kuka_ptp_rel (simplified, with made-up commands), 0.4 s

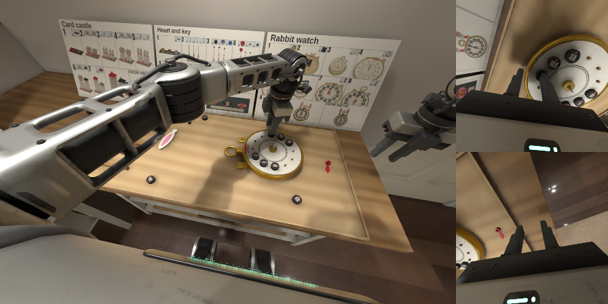R joints 66 68 -65 96 -98 94 38, 438 -380 90, 0 0 -100, -20 -98 0, 35. L joints 82 -12 -88 38 -97 86 -25, 532 -69 57, 0 0 -100, -97 -25 0, 35. Torso joints 354. Base. Head 10 53. Camera 113 13 439, 59 10 -80, 17 -98 0

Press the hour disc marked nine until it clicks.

R: PTP_REL {A1 0.01, A2 -0.16, A3 -0.03, A4 -0.29, A5 -0.03, A6 0.02, A7 -0.13}
L: PTP_REL {A1 -0.57, A2 -0.59, A3 -0.24, A4 -1.38, A5 -0.16, A6 -0.57, A7 -0.74}
